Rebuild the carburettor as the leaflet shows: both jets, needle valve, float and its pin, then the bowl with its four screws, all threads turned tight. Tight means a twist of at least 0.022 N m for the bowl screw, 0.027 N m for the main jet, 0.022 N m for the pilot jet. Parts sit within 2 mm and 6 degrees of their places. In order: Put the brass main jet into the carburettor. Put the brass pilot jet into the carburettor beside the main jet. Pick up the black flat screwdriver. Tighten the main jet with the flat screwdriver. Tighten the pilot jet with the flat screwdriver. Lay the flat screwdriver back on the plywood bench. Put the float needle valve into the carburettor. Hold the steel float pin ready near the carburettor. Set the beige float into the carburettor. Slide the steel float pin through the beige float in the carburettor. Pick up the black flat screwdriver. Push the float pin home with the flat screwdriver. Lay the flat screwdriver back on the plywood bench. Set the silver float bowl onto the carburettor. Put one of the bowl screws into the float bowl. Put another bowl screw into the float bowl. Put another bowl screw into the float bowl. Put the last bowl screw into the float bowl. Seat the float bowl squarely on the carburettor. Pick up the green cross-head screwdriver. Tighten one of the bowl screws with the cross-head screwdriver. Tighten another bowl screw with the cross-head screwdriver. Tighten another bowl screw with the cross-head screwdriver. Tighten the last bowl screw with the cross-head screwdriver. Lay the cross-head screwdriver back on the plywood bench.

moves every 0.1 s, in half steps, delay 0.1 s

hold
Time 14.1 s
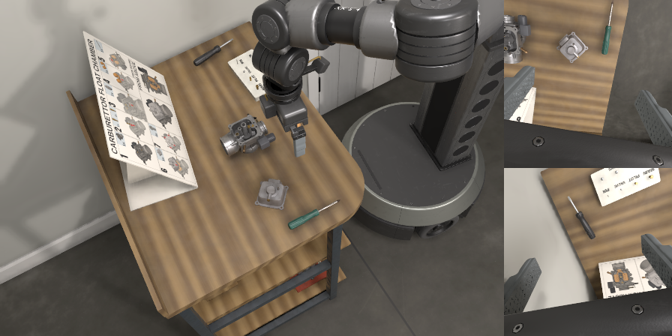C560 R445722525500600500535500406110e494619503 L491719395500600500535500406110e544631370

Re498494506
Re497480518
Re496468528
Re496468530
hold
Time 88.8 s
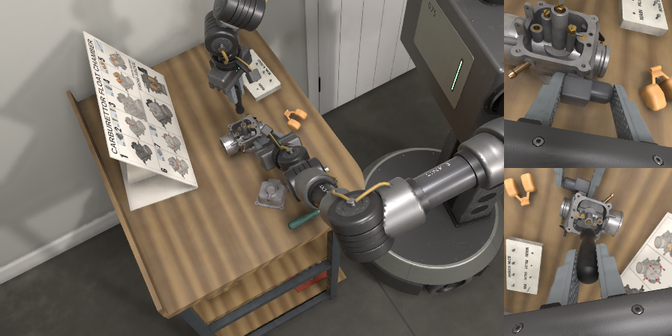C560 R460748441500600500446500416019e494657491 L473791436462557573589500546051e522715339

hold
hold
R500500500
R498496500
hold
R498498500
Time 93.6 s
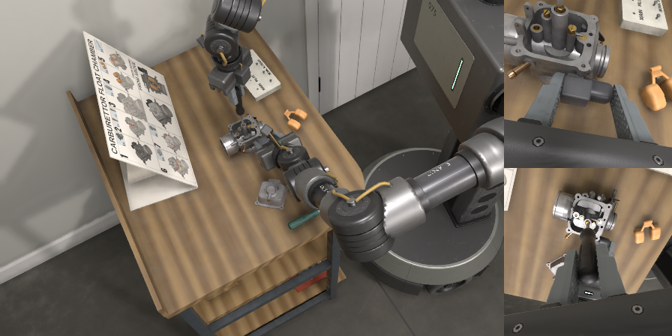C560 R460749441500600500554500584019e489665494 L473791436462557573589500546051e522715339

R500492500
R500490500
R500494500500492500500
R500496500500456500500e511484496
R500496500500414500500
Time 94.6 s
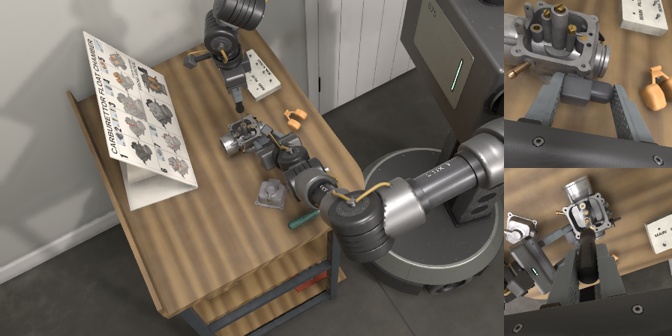C560 R460747441500600500453500588019e494658492 L473791436462557573589500546051e522715339

R498494502500382500500
R498496502500384500500e500498502
R500496502500382500500
R500496498500382498500e500502502
R500494500500382500500e500500502
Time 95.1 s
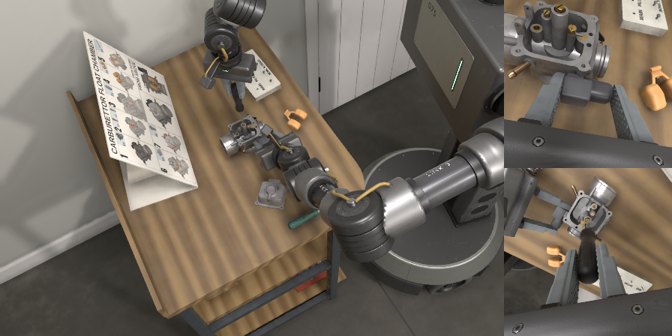C560 R460746441499600500402499519019e495656492 L473791436462557573589500546051e522715339

R500496500500384498500
R498496502500384500500e502496500
R500496500500384500500e500502502
R500496500500390500500
R500496500500426500500
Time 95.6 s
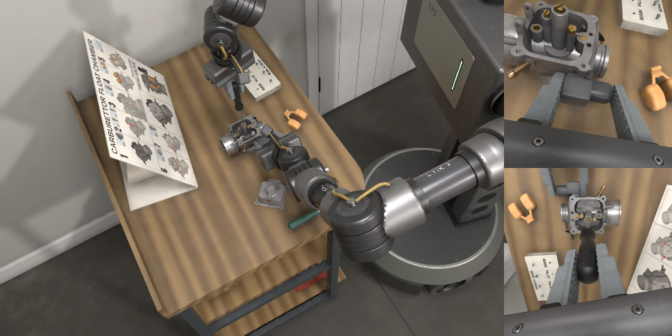C560 R460745441500600500436500423019e495656492 L473791436462557573589500546051e522715339

R500498500500468500500
hold
R500500500
hold
R498506500
R496518497500504498500
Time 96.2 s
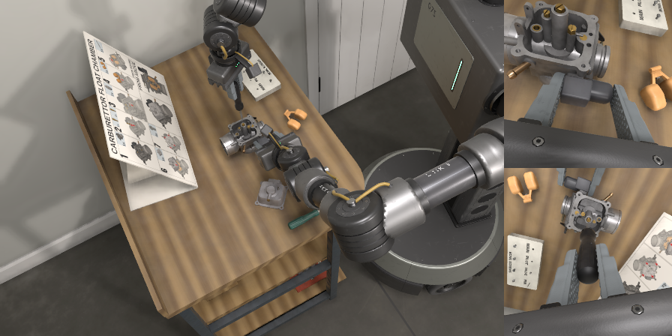C560 R460744441500600500448500415019e496655492 L473791436462557573589500546051e522715339

R494522497
R496514497
R498506500
hold
R500504500
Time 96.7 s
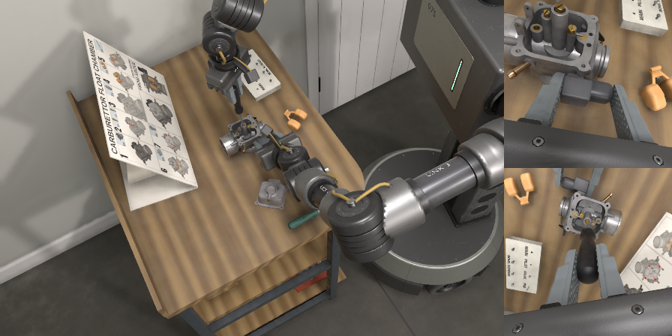C560 R459748441501600500447500416019e494657491 L473791436462557573589500546051e522715339

hold
R500504500
R500506500
hold
R500504500
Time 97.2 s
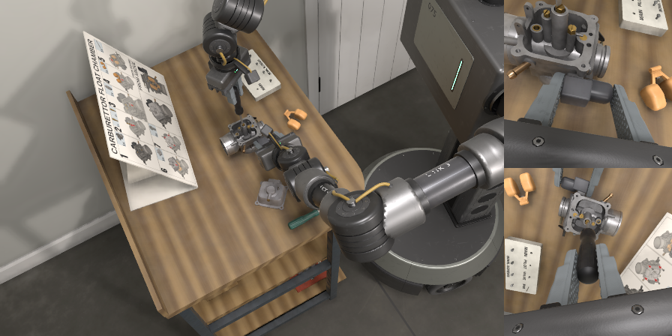C560 R459749441500600500446500416019e494658491 L473791436462557573589500546051e522715339

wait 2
R500500500
R502496500
hold
R500498500
R500504500
R500506500
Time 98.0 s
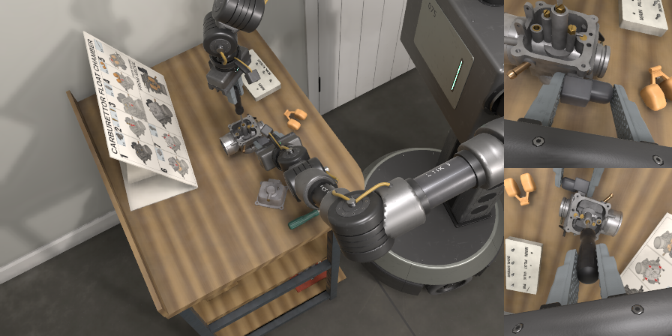C560 R459748441501600500446500416019e494658491 L473791436462557573589500546051e522715339

R500506500
hold
hold
R500502500500544500500
R500502500500588500500
R500502502500614500500
